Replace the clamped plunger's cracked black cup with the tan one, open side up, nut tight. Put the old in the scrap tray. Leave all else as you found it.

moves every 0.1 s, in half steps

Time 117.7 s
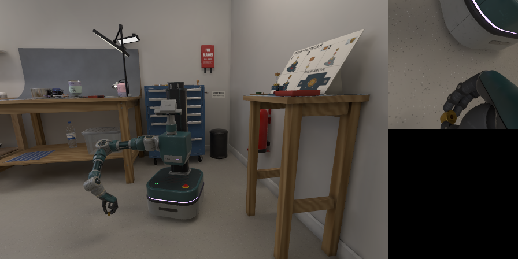C512 R361681501489597480583520552012t516533624i524560625m506560626r490543556l478542551e333594566

R555440432482474514500
R557438430481474512500t500514496i499493498m499492497
R557440433481474512500
R556438434482474514500
R554438433481474515500
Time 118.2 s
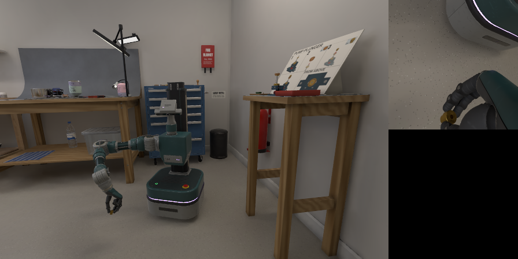C512 R375666483485591462566538565011t515533624i524559625m506560626r490543556l478542551e334592554

R555440432481474515500
R555440432480472514500
R554440433482472514500
R554440433482474514500
R554440433482474514500
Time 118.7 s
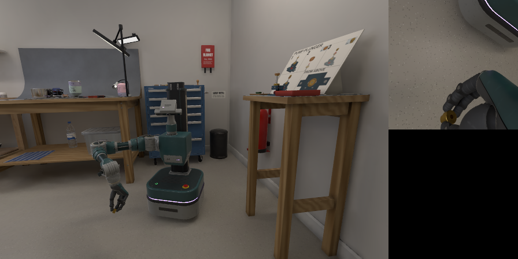C512 R389651465485582445544555570011t515533624i524559625m506560626r490543556l478542551e338588537

R555440432480474514500e529468437
R553440432480474514500e533464436
R553440432481474515500
R551440436482474514500
R545454446485478511500
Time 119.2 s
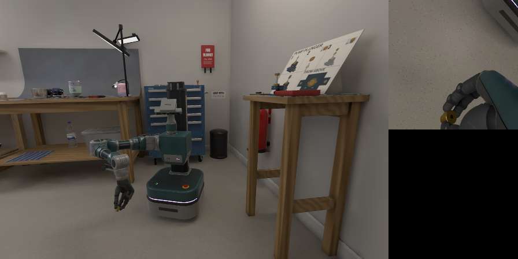C512 R402636448491570430521570568011t515533624i524559625m505560626r490543556l478542551e347581521

R536460457488484508500
R520476475492490506500
hold
R500498500
hold
hold
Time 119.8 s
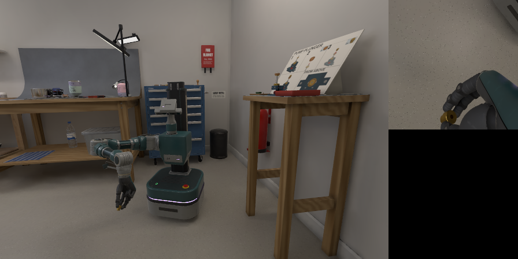C512 R406632443493567426515574565011t515533624i524559625m505560626r490543556l478542551e351578516

hold
hold
R501500501
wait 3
R501498501
R501492501
R501486501e499486501
R500478500e497478503
R500472500e499470501
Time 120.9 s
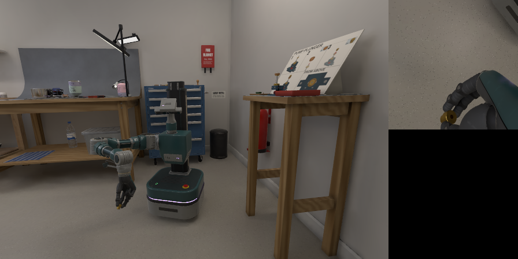C512 R406630443493567426515574565011t515533624i524559625m505560626r490543556l478542551e351576516

R500466500e500466500
R501458501e500460500
R501452501e500454500
R501446501e500450500
R500440500e500446500
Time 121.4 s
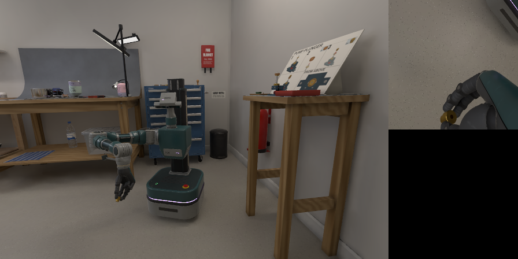C512 R406619443493567426515574565011t515533624i524559625m505560626r490543556l478542551e351565516

R501440501e500448500
R501442501e500450500
R501446501e500452500
R500452500e500452500
R500450500e500452500
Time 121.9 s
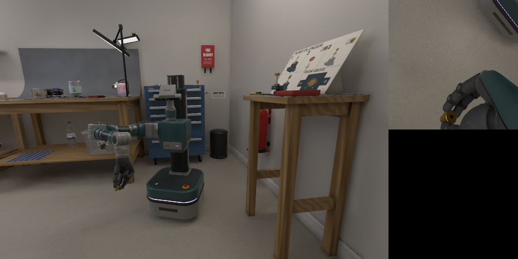C512 R406605443493567426515574565011t515533624i524559625m505560626r490543556l478542551e351552516

R501450501e500452500
R501448501e500452500
R501450501e500452500
R501452499e500454500
R503456500e500458500
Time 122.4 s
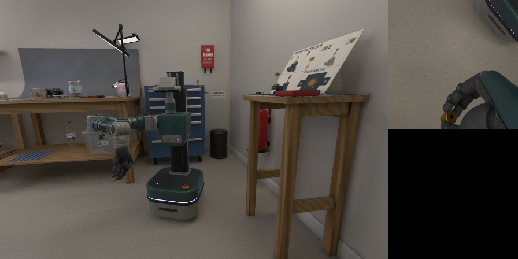C512 R406593443493567426515574565011t515533624i524559625m505560626r490543556l478542551e351540516

R501458501e500460500
R501456501e499458501
R501456501e499458501
R501460501e500462500
R501462501e500464500
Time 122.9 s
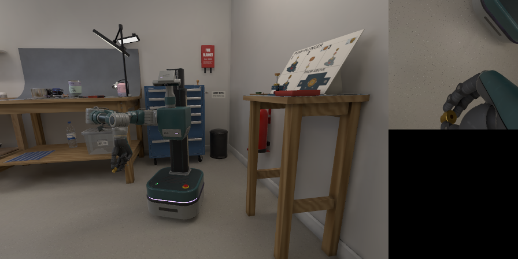C512 R406582443493567426515574565011t515533624i524559625m505560626r490543556l478542551e351529516

R501460501e500464500
R501460501e500464500
R501462501e500464500
R501462501e500464500
R501462501e500464500
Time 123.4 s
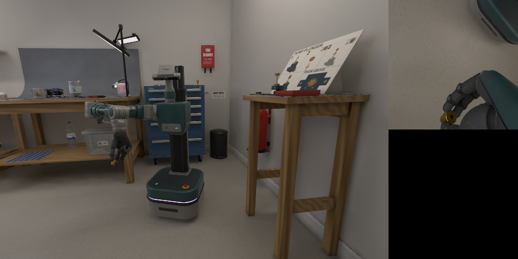C512 R406573443493567426515574565011t515533624i524559625m505560626r490543556l478542551e351520516

R501460501e500464500
R501464501e500466500
R500464500e500468500
R500466500e500468500
R501466501e500468500
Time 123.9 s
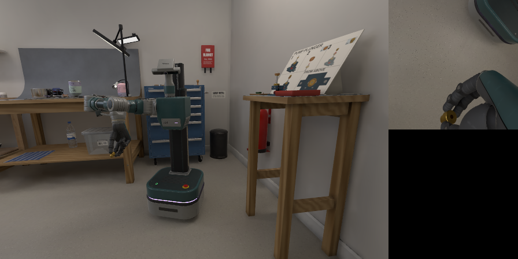C512 R405564443493567426515574565011t515533624i524559625m505560626r490543556l478542551e351511516

R503468500e497468500
R503460500e497460500
R501450501e500454500
R501452501e499456501
R501456501e500460500
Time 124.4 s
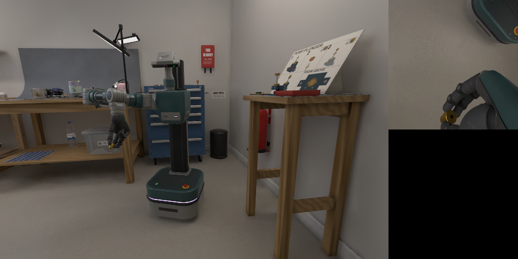C512 R406554443493567426515574565011t515533624i524559625m505560626r490543556l478542551e351501516

R501458501e500460500
R501458501e500460500
R501460501t499513495i498493497e500460500
R501460501e500462500
R501458501e500462500
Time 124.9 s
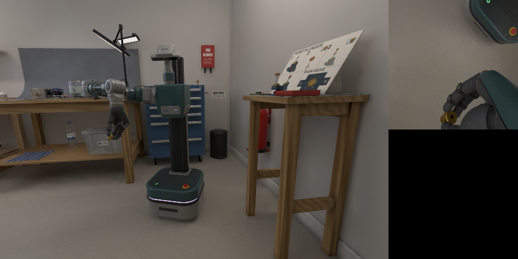C512 R405544443493567426515574565012t515533624i523559625m505560626r490543556l478542551e351491516

R503458503e500462500
R501460501e500462500
R501464501e500464500
R503468500e497466500
R501474501e500468500
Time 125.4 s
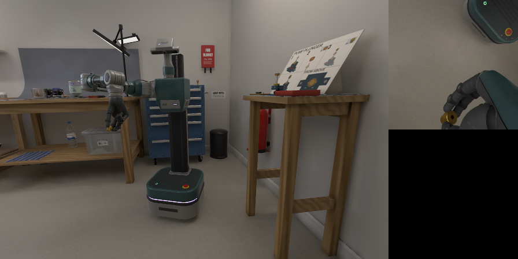C512 R406535443493567426515574565012t514533624i523559625m505560626r490543556l478542551e351481516

R501480501e500478500
Re500492500
hold
hold
hold
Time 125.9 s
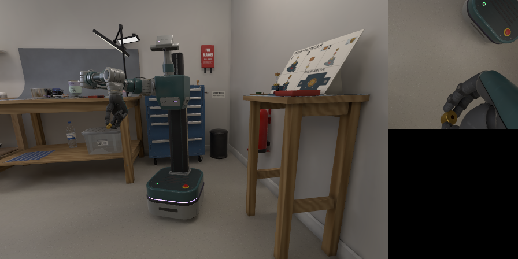C512 R405532443493567426515574566012t514533624i523559625m505560626r490543556l478542551e351478516

R503494503t501514496i499494498m500492496e500498500
R503490503e500494500
R503484500e500486500
R503478500e500480500
R501470501e500474500
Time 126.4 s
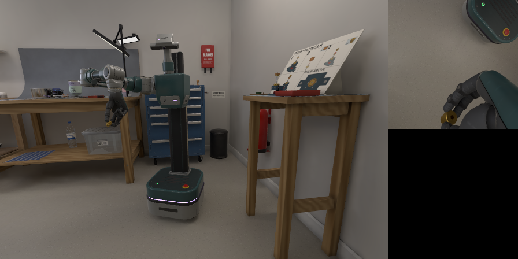C512 R406529443493567426515574565012t514532624i523559625m506560625r490543556l478542551e351476516

R501462501e499468501
R501454501e499464501
R501454501e500462500
R503456503e500462500
R501460501e500462500
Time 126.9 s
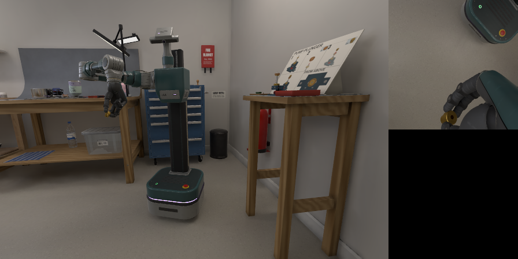C512 R406518443493567426515574565012t514532624i523559625m506560625r490543556l478542551e351467516

R501460501e500462500
R503460500e500462500
R504462501e500464500
R503464503e500466500
R501464501e499466501
